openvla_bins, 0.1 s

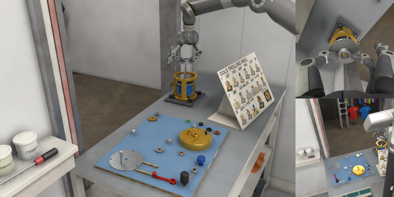R 212 -212 1589, 0 85 53, -100 -3 4, 34, tips 0 -30 157, 30 95 176, 0 28 160, -30 95 176. Base. Camera 1522, -4 -91 -41

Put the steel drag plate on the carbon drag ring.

128 128 136 128 128 128 32 128 128 128 128 128 128 128 128 128 128 128 128 128 128 128
